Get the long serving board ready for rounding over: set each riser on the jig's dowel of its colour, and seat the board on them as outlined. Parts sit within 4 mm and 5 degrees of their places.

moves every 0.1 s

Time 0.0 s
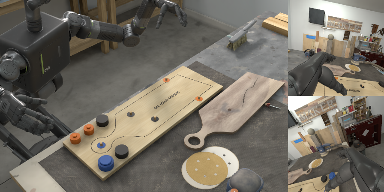C540 R423676443581552528537491408096t515488623i521606624m504606625r487607622l472604602e347727451 L527674582489554417414537536096t515512623i521394624m504394625r487393622l472396602e482727651

R499499501 L499499501
hold
Li501500500r500511501l500502501
Li502500500m501500500r500542494l502524507
Lm502500500r502563467l506554496
Lr503549448l507560467
Li501500500l504536455
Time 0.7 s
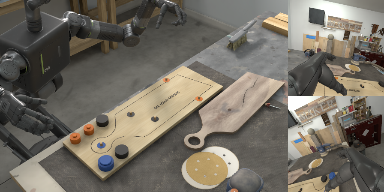C540 R423676443581552528537491408096t515488623i521606624m504606625r487607622l472604602e347727451 L527674582489554417414537536096t515512623i523394624m506394625r489458589l477453595e482727651

Ll501509467
Ll500499488
Lr500499495l501500495
Ll501499496
Ri501500500r500489501l500498501 Lr500500498l501500498
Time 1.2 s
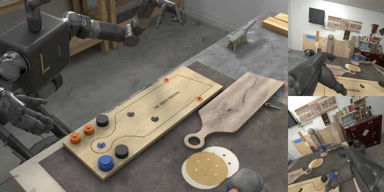C540 R423676443581552528537491408096t515488623i521606624m504606625r487607622l472604602e347727451 L527674582489554417414537536096t515512623i524395624m506394625r490460567l479462561e482727651

Ri502500500m501500500r500458494l502476507 Lr500500499l500499499
Rm502500500r502437467l506446496
Rm502500500r503452448l507440467
Ri501500500l505464455
Rl501491467
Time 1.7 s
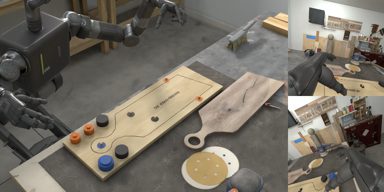C540 R423676443581552528537491408096t515488623i523605624m506606625r490540574l479537575e347727451 L527674582489554417414537536096t515512623i524395624m506394625r490460566l479461560e482727651

Rl500501485
Rr500500498l500501496
R499496501r500500496l500501497e494495500 L499496501
R498489501r500500498e484485501 L498489501e497489505
R497481502500500499500r500500498e478475503 L497480502500500499500e495479507
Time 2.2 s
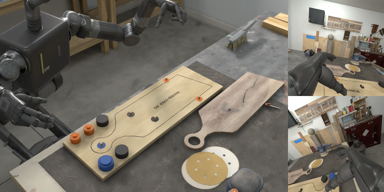C540 R423674443581552528537491408096t515488623i524605624m506606625r490540568l478539560e344724452 L527672582488554417414537536096t515512623i524395624m506394625r490460566l479461560e481725652

R497475502e478469503 L497474503e494474506
R498471502e479463502 L499472502e496471504
R500474501e483466502 L500475500e496473503
R501479500e489473503 L500479500e495477503
R501480500e491475503 L501480500e495478503
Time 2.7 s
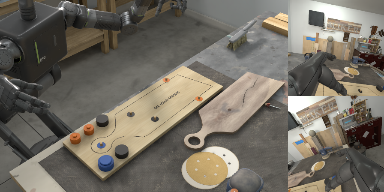C540 R423660444581551528537491408096t515488623i524605624m506606625r490540567l478539559e334706453 L526659583489554417414537536096t515512623i524395624m506394625r490460566l479461560e479710654

R500480500e491475502 L501480500e496478502
R500480500e491475502 L501481500e496479502
R501481500e492476502 L501482500e496480502
R501483500e492477502 L501484501e496481502
R501487500e494482503 L501488501e495484503
